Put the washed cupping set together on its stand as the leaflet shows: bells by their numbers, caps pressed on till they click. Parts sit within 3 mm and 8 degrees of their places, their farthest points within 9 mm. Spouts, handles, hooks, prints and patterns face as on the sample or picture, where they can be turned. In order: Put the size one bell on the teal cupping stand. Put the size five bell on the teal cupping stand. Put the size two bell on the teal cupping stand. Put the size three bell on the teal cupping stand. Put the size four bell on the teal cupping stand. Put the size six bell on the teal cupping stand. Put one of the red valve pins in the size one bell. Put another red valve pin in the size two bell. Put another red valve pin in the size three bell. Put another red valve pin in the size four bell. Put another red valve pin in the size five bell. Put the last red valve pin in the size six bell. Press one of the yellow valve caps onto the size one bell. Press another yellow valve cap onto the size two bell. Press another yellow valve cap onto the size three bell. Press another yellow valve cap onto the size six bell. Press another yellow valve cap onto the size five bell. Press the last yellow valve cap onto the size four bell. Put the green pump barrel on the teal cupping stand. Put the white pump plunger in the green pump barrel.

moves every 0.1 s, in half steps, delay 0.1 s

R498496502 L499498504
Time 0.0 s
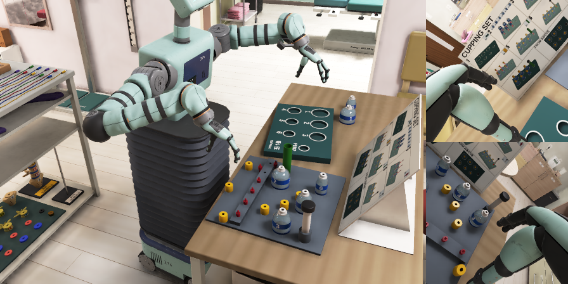C532 R502672509500600500586500448081t513490603i518589604m503590605e411647514 L584649593500600500414500552081t513510603i518411604m503410605e578632673

hold
Li501500500
L498496502m501500500
Li502500500m502500500
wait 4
L499498506i500502501
L500504518t500498500i500503501m500501500
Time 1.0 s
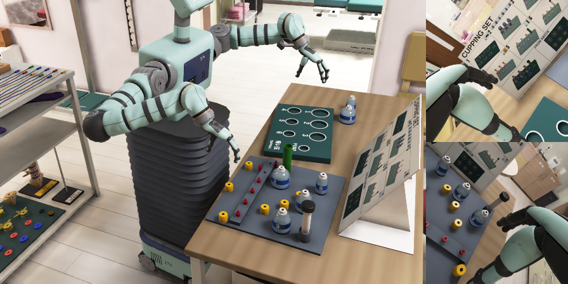C532 R502672509500600500586500448081t513490603i518589604m503590605e411647514 L584648593500600500414500552081t513510603i520411604m505410605e578632673

L501512535t500493502i500506502m500504501
L504522552500502500500t500497501i500502500m500503500
L505530568500506500500t500500501i500499500
L506534580500506500500
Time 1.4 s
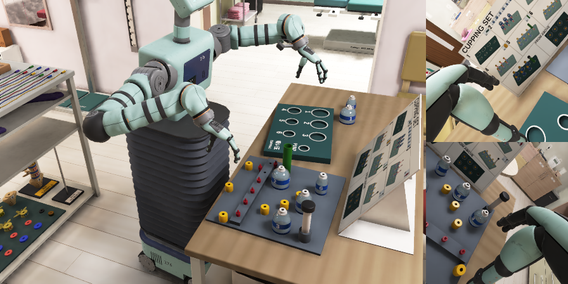C532 R502672509500600500586500448081t513490603i518589604m503590605e411647514 L584652599500600500415500552079t513506605i520416606m505413606e579634680

L505538589500506500500e493540589
L506540591e486542593
L505540589500504502500
L506536580500506502500
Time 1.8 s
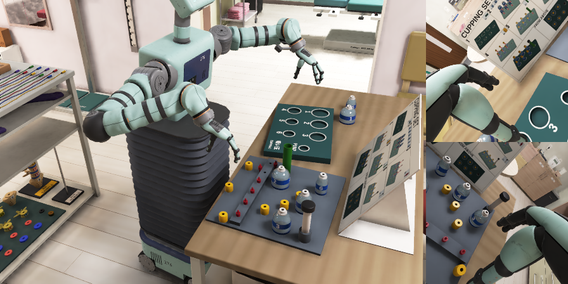C532 R502672509500600500586500448081t513490603i518589604m503590605e410647514 L586661617501600499417501556081t513507604i520414605m505414605e577642700

L504532571502506500500
L503524556
L502516542
L500508522
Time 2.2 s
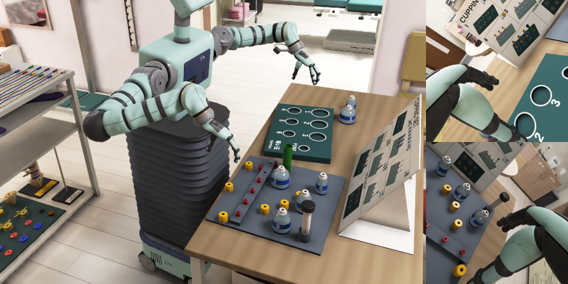C532 R502672509500600500586500448081t513490603i518589604m503590605e411647514 L587668632501600500419501559081t513508604i520414605m505414605e571646718

hold
hold
hold
hold
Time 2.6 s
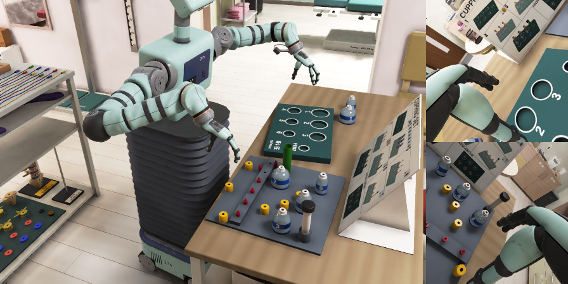C532 R502672509500600500586500448081t513490603i518589604m503590605e411647514 L588669635500600500419500559081t513508604i520414605m505414605e570646721

hold
L496496503
L497494505
hold
hold
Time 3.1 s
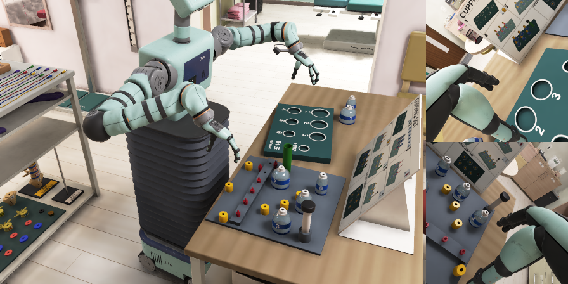C532 R502672509500600500586500448081t513490603i518589604m503590605e411647514 L587669635500600500419500559081t513508604i520414605m505414605e569646721

hold
L505494503
L516492507
L533504514500496500500
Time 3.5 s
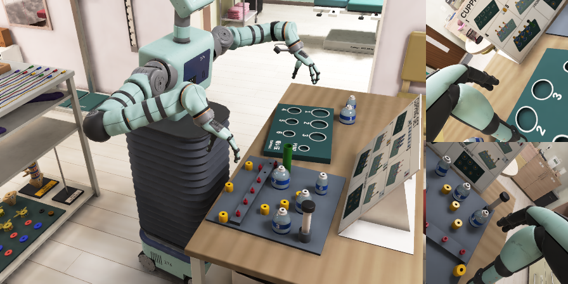C532 R502672509500600500586500448081t513490603i518589604m503590605e411647514 L588668636500600500419500559081t513508604i520414605m505414605e569645721

L551520519500488500500
L568536525500480500500e496534501
L579546529500476500500
L585552530500472498500
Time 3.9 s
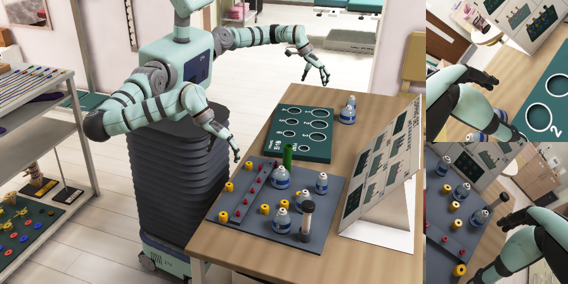C532 R502672509500600500586500448081t513490603i518589604m503590605e411647514 L601674640499600500413499550081t513508604i520414605m505414605e568649722

L588556532500470498500
L588556532500470498500
L586556532500470498500
L585554530500470498500
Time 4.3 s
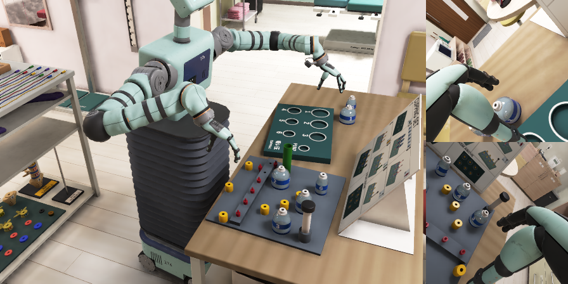C532 R502672509500600500586500448081t513490603i518589604m503590605e411647514 L621687646499600500405499530081t513508604i520414605m505414605e568656721

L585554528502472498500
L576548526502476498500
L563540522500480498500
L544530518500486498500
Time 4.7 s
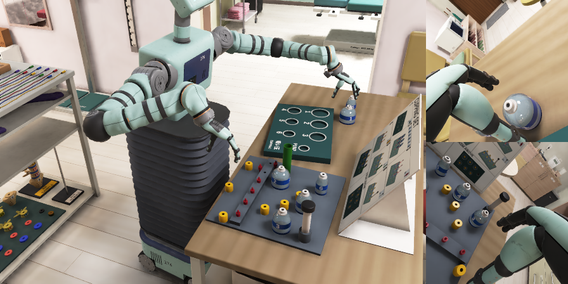C532 R502672509500600500586500448081t513490603i518589604m503590605e411647514 L638698652499600500401499511081t513508604i520414605m505414605e570663714

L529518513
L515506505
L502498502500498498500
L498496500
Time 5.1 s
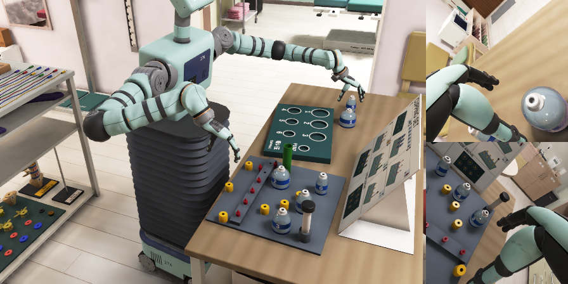C532 R502672509500600500586500448081t513490603i518589604m503590605e410647514 L644702653499600500400499506081t513508604i520414605m505414605e571665710

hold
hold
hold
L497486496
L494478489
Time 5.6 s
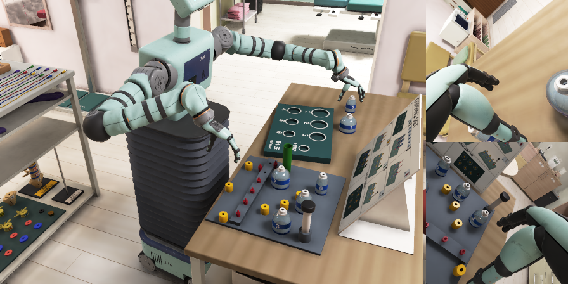C532 R502672509500600500586500448081t513490603i518589604m503590605e411647514 L644702653500600500400500506081t513508604i520414605m505414605e571665710

L487476474
L481480455
L476484440
L472490432
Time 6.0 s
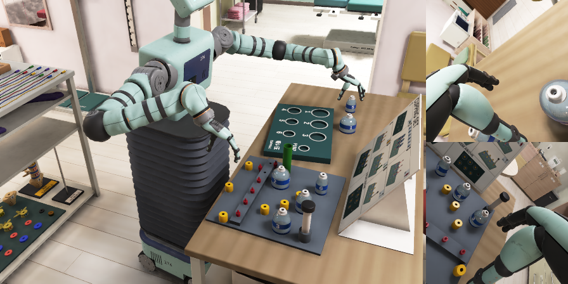C532 R502672509500600500586500448081t513490603i518589604m503590605e410647514 L642698647500600499400500506081t513508604i520414605m505414605e572664707

L475494438
L480500449
L486508468
L491512484
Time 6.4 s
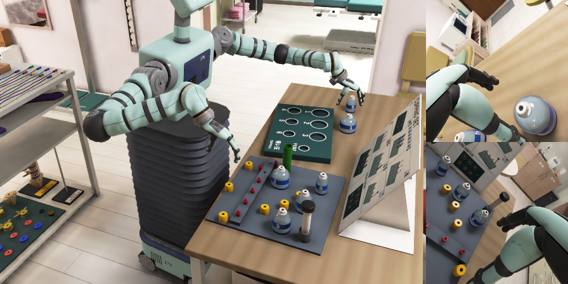C532 R502672509500600500586500448081t513490603i518589604m503590605e411647514 L637698634500600500400500505081t513508604i520414605m505414605e574665698

L495508495
L498502500
hold
hold
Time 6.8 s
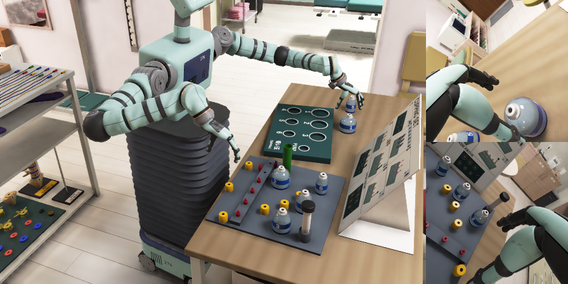C532 R502672509500600500586500448081t513490603i518589604m503590605e410647514 L636700631500600500400500506081t513508604i520414605m505414605e574667697

L505510507
L511526512502502500500
L513536514502504498500
L511542514500504498500
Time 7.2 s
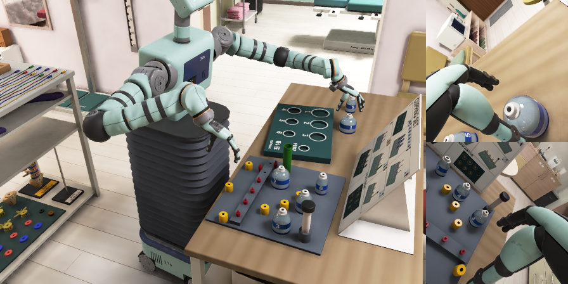C532 R502672509500600500586500448081t513490603i518589604m503590605e410647514 L638704633500600500400500507081t513508604i520414605m505414605e573668697

L506542509
L501540504500502500500
L498538502500502500500
L498532500
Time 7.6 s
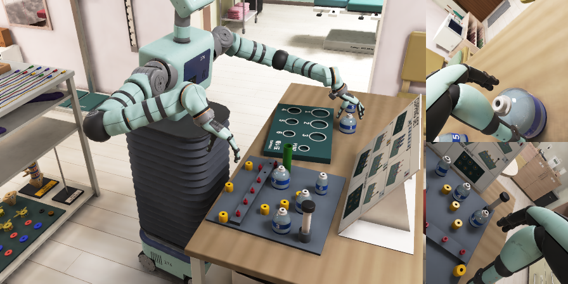C532 R502672509500600500586500448081t513490603i518589604m503590605e410647514 L639714634500600501400500509081t513508604i520414605m505414605e572671697

L498524502
L498518502
L498510502
hold
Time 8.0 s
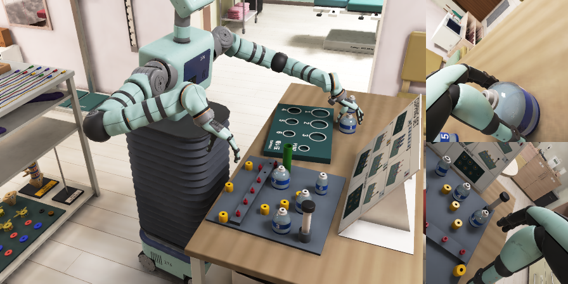C532 R502672509500600500586500448081t513490603i518589604m503590605e410647514 L639719634500600500400500509081t513508604i520414605m505414605e571674697

hold
Lt500496500i500501500m500503500
Lt500494500i500503500m500505500
Lt500494500i500502500m500505500
Lt500495500i500500499m500505500
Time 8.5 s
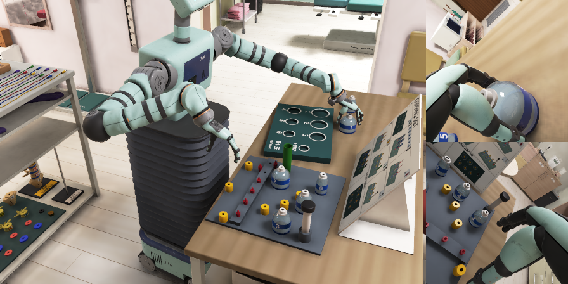C532 R502672509500600500586500448081t513490603i518589604m503590605e410647514 L639720634500600500400500509074t513504604i520418606m505416605e571674697

Lt500495500i500498498m500505500
Lt500499500i500493498m500505500
Lm500505500
Lt500496500m500501500
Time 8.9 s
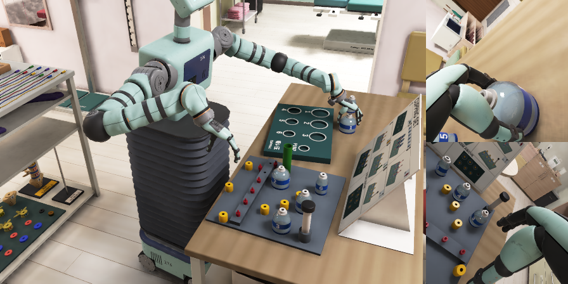C532 R502672509500600500586500448081t513490603i518589604m503590605e410647514 L639720634500600500400500509067t513500604i519419607m505422605e571674696

Lt500490501i500499500m500502500
Lt500484501i500503501m500505500
Lt500485500i500504501m500508499
Lt500488500
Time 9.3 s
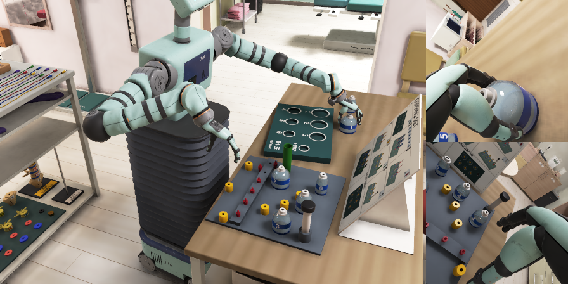C532 R502672509500600500586500448081t513490603i518589604m503590605e410647514 L639720634500600500400500509065t513496605i519417606m505421605e571674697

Lm500511499
hold
hold
L496480503
L495462505
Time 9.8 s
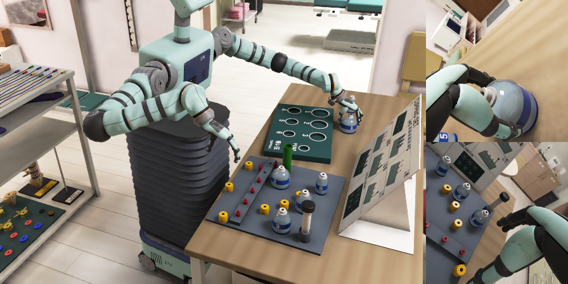C532 R502672509500600500586500448081t513490603i518589604m503590605e410647514 L639719634500600500400500509063t514495605i519418607m505421605e571674696

L487450515500496500500
L477448529498490500500
L460454547498488498500
L449466561498486498500e485484568
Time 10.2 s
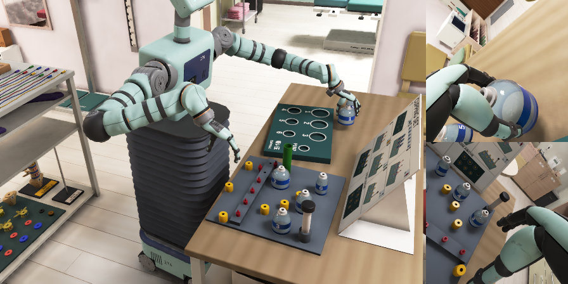C532 R502672509500600500586500448081t513490603i518589604m503590605e410647514 L636709638501600499400501504063t514495605i519418607m505421605e571671701

L443480570498484500500t498489500e480482573
L443492570500484500500
L447500563500486500500
L454502554500488502500
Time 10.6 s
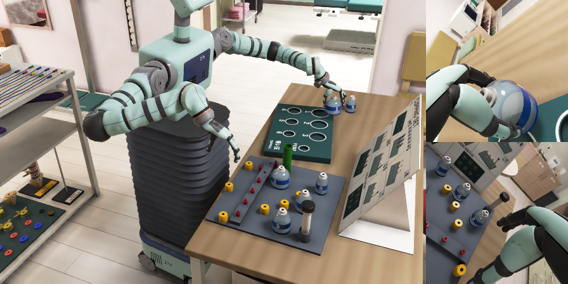C532 R502672509500600500586500448081t513490603i518589604m503590605e410647514 L624706653502600498400502493063t512496605i519418607m505421605e566668717

L460506545498490502500
L469510537500492500500
L479512527500494500500
L487512515t501488500
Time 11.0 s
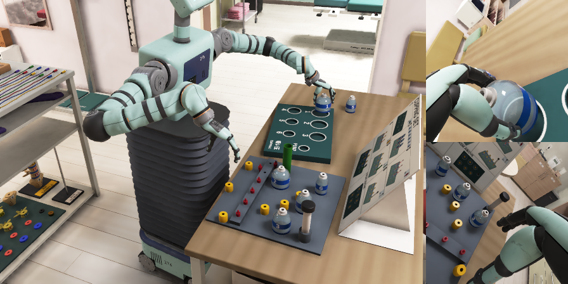C532 R502672509500600500586500448081t513490603i518589604m503590605e411647514 L616708662503600498401502486063t512496605i519419607m505421605e561666728

hold
L498500502
hold
hold
L498506500500500502500
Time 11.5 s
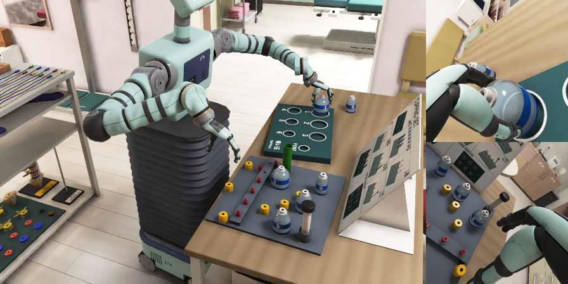C532 R502672509500600500586500448081t513490603i518589604m503590605e411647514 L615710663502600498401502486063t513496605i519419607m505421605e560666729

L500516500503500504500
L500518500
L500516502
L498516502
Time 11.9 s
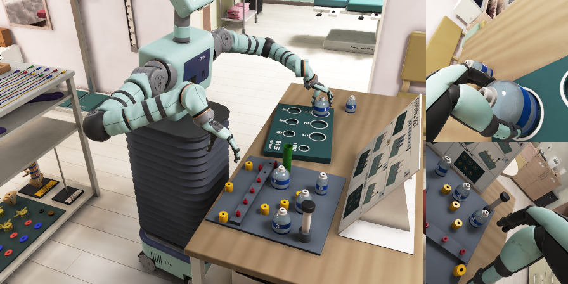C532 R502672509500600500586500448081t513490603i518589604m503590605e411647514 L615713663500600499401500486063t513496605i519419607m505421605e560667728

L496514503
L498510500
hold
hold
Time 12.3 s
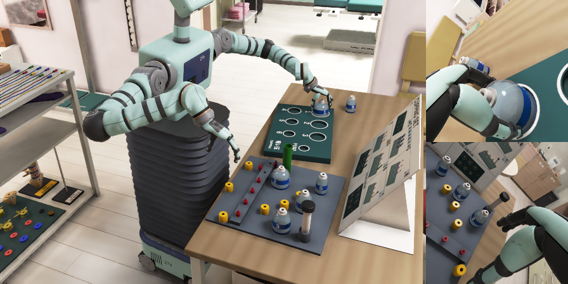C532 R502672509500600500586500448081t513490603i518589604m503590605e411647514 L615716663500600499401500486063t513496605i519419607m505422605e560669728

hold
L498498502t500494500m500505500
Lt500501500i500501500m500501500
Li500499500m500499500
Lt500501500i500498499m500498500
Lt500502500m500498500
Lt500503500i500499500m500497500
